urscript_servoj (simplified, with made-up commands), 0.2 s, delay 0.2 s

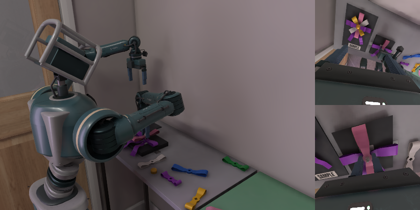R joints 97 6 -103 85 -82 79 -95, 441 40 63, 0 0 -100, -12 -99 0, 26. L joints 124 28 -104 69 -63 103 -139, 522 181 316, 0 0 -100, 0 -100 0, 110. Torso joints 405. Base. Camera -333 -920 689, 63 69 -35, 73 -68 -4
right: servoj([1.6896, 0.1092, -1.7962, 1.4884, -1.4303, 1.3717, -1.6659])
right: rq_move(195)
left: servoj([2.1620, 0.4833, -1.8233, 1.2043, -1.1029, 1.7898, -2.4339])
left: rq_move(0)
set_torso([0.405])
set_base([0.000, 0.000, 0.0000])

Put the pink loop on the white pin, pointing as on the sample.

right: servoj([1.6739, 0.1069, -1.8073, 1.4865, -1.4449, 1.3574, -1.6640])
right: rq_move(206)
